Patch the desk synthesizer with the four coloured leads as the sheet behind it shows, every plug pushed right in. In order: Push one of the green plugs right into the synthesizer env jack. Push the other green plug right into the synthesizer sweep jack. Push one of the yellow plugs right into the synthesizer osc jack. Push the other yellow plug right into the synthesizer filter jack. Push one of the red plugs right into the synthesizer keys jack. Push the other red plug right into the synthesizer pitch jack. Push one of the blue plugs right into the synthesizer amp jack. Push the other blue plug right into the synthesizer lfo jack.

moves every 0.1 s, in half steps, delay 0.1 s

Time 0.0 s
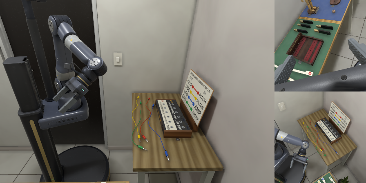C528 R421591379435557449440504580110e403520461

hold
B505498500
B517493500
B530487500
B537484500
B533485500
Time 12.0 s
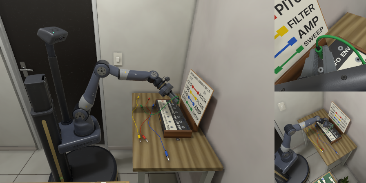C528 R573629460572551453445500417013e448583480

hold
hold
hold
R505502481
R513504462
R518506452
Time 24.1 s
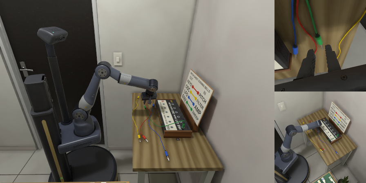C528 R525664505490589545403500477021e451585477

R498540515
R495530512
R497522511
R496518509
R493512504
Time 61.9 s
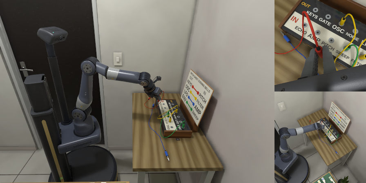C528 R547638481554577535569484429012e432577472

R574506566544528483500
R568516560532522488500
R548522546518512492500
R527522530
R513516513
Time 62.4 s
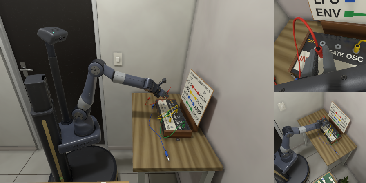C528 R564641496569558543553500415012e442580474

hold
hold
hold
hold
R516500511
R535502524502500499500
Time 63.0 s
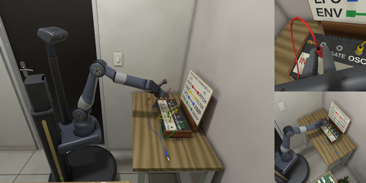C528 R565642497569558543553500415012e444581475

R548506530
R549506532
R546516531501502497500
R539528526
R523534515
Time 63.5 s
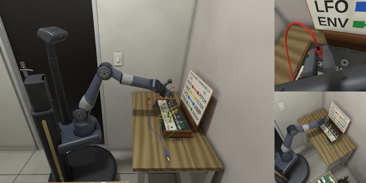C528 R577645505570557543553500415012e454587478

R506534503
R499530498
R497524499
R499522498
R499520498
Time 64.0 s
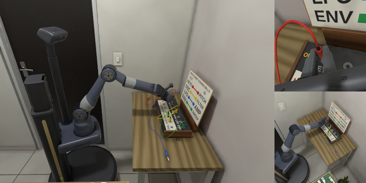C528 R580654507570556543553500415012e459590478

hold
R499502498
hold
hold
R499512498
R499526498
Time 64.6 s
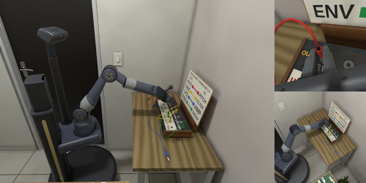C528 R580656507570556544553500415012e460591479

R499536498498500501500
R501536497498500504500
R502544499495500508500
R502540499
R502536499
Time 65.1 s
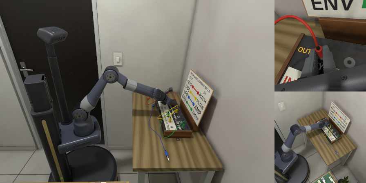C528 R580662507570556544553500415012e462592479

hold
hold
hold
R501514497498500504500
R498502497500500500514
R497500495
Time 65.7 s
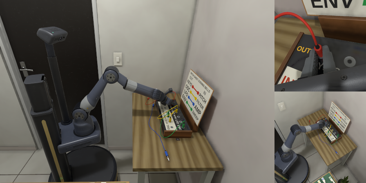C528 R580663507570556544553500415012e462593479

hold
hold
R497494499
R483482491
R466464483497500499500
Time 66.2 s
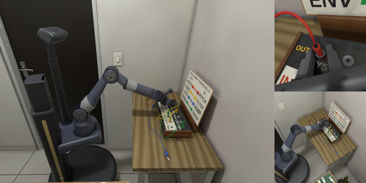C528 R580663506570556544553500415026e462593478

R452444482488492495500
R442432488476480491500
R441444498460464484500
R445464505447450478500
R451478511444444475500
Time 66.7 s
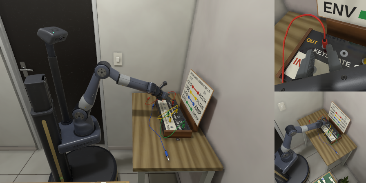C528 R567649503568559543564481425026e448584477

R450482513444442475500
R449486516444440475500
R450488518445438474500
R451492520448438475500
R450492522451436476500
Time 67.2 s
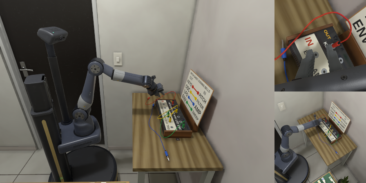C528 R554645507558568544579440489026e439579478

R451494524452434475500
R454496525454434474500
R455498529454432474500
R456500531457430474500
R458502534460430475500
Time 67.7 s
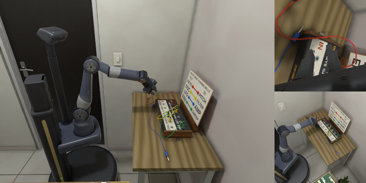C528 R542644514548576543547436560026e432577479

R462504534461430477500
R464506538462428476500
R468508540465426476500
R473514541468424477500
R481518542470424476500
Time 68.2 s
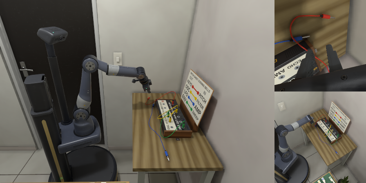C528 R532645525536583542481462591026e430576482

R488522542472424477500
R494528541473426479500
R501542541476432479500
R507550540483442482500
R508546530492466491500
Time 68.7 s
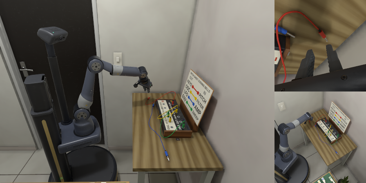C528 R529653537524588540421494561026e437579487

R506534518498486497500
R501518506
R500506500
hold
hold
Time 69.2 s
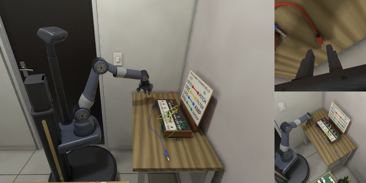C528 R531661541521589540412500547026e442582490

hold
hold
hold
R501498497
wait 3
R502516508
R507534517
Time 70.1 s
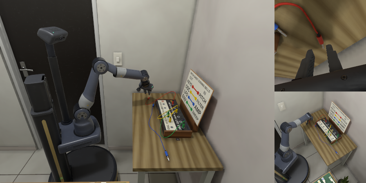C528 R531661541522589541412500548026e442582490

R511548519498500501500
R510552517
R506546515499500498500
R505540513
R506530510
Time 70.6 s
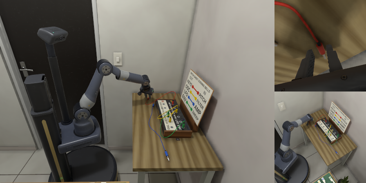C528 R534674546522589540412500548026e449586494

R505520509
R502510503
R499504503500500500474
hold
hold
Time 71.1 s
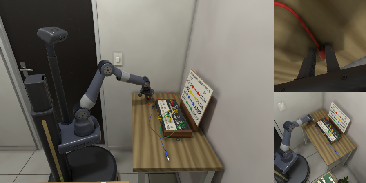C528 R535677547522589539412501548017e451587495

R497506502
hold
hold
R499482498
R501456495498498501500
R506428483488490495500
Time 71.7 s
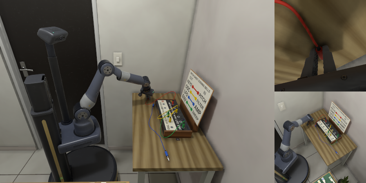C528 R535675547522589539412501548013e451587495

R509418472476480491500
R513422467466470485500
R515434463458466483500
R518444459455464483500
R520448456455464483500
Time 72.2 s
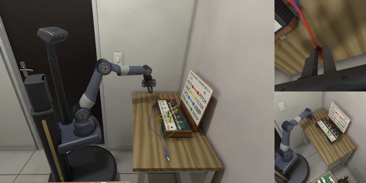C528 R538655539525595518405521523013e447585495

R522450455455464483500
R525450452452464482500
R528452449452462482500
R528456446454462481500
R528458446457464482500
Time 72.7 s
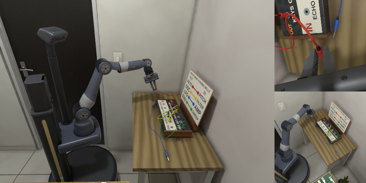C528 R545642527539591488409535476013e446585496

R530458445455464483500
R532460444454464481500
R532464444454464481500
R534466443454464481500
R534468443455464483500
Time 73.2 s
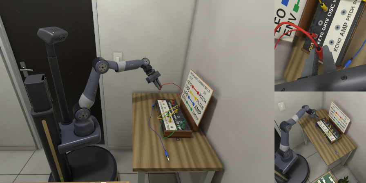C528 R554632512560573469431528434013e442583494

R535472442457464482500
R534476440457464482500
R536488439460468484500
R534500440469474486500
R527512451481484491500
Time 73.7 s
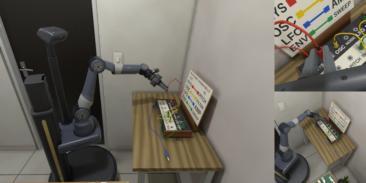C528 R563627496580550467459504409013e438580488

R516518468
R507514484
R501504495500500500500
hold
hold
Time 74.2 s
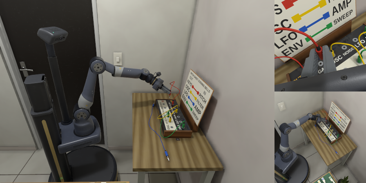C528 R567630490583545468464500407013e439580486

hold
hold
hold
hold
hold
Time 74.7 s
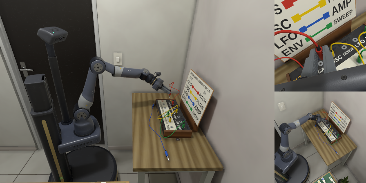C528 R567630490583545468464500407013e439580486

hold
hold
R493502481
R487508462
R481518453499500498500
R483530456
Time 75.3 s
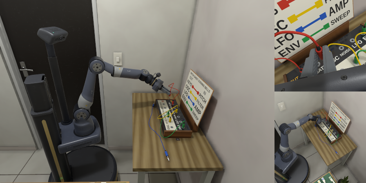C528 R565631486583545468464500407013e438579485

R487542466497500499500
R491550477
R495554487
R496554493
R498546497
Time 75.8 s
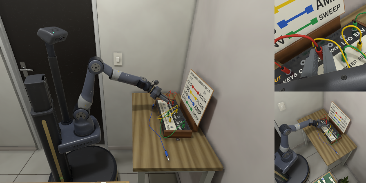C528 R562642479583545468464499407013e438579483

R499534498
R500526500
R500524500
R499520498
R497516499
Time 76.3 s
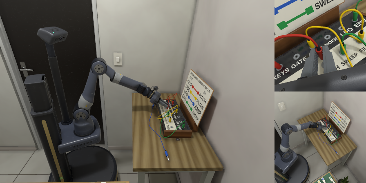C528 R562652478583545468465499407013e442581484

R497512499500500500500
hold
hold
hold
R500514496
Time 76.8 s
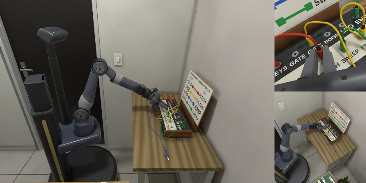C528 R562654479584544468465499406013e443582484

R500528496
R500534496
R500538496500500504500
R501542495501500509500
R503546494502502511500
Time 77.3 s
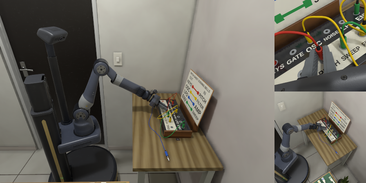C528 R562658479585543469465499406013e446583484

R502530492
hold
hold
R500528493
hold
R502530492
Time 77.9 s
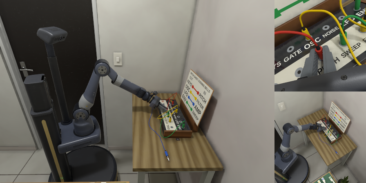C528 R562661479584545469465499406013e447583485

hold
hold
hold
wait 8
R499514494500500504500
R497502495498500501514
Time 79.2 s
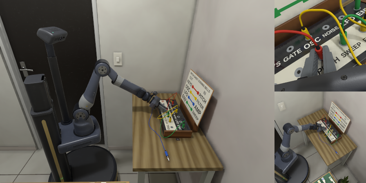C528 R562661479584544469465499406013e448584485

R497500495498502501500
hold
hold
R498498497
hold
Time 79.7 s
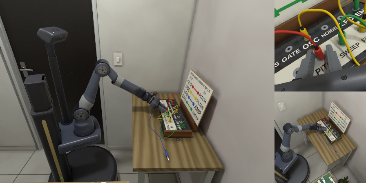C528 R562662478584544468465499406027e447583484

R496496500
R481486507
R464470514
R455444522505506501500
R455426526513516506500
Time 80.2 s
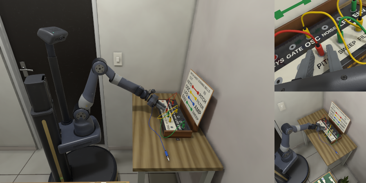C528 R557657481583545467464499407027e443581484

R462430534524530514500
R469444542536542521500
R475458552542546524500
R477464560542548524500
R480474568541550522500
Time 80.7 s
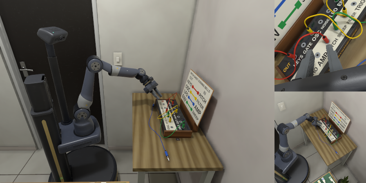C528 R549640492562566459434516426027e435578487

R483482573541548522500
R485494576539548523500
R488504577539548523500
R490518578541550522500
R491528575541550522500
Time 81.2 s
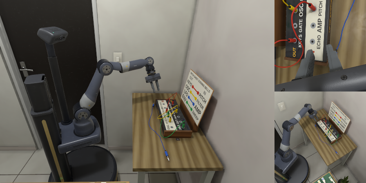C528 R545638512529590468406519470027e449586496

R491540568539550523500
R492552561538548522500
R494564548534542517500
R495568535527532514500
R498560520517520509500
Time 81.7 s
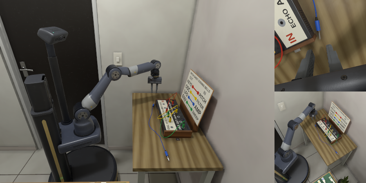C528 R543652529503600495401504516027e462597500

R498544508
R498520501
hold
hold
R502518496500494500500
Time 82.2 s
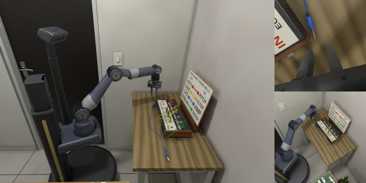C528 R543660531500600499402500522027e464599500

R505536492498486501500
R505548492496478500500
R503552494493474500500
R500548496496480500500
R500542496
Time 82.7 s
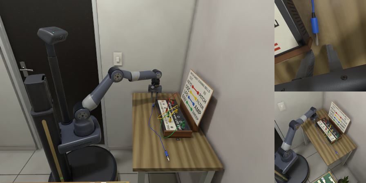C528 R544671530500600496400500505027e466601501

R498532497500498500500
R499524498
R499512498
hold
hold
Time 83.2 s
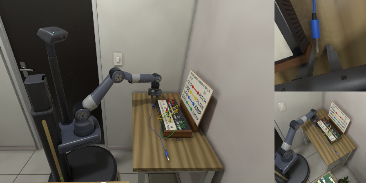C528 R544678530499600495400499503027e467602502

R499498498499500498473
hold
hold
hold
hold
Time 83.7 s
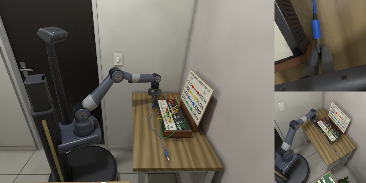C528 R544678530500600495400500503006e467602502

hold
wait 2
R493498500
R486498499
R477498497
R473498497
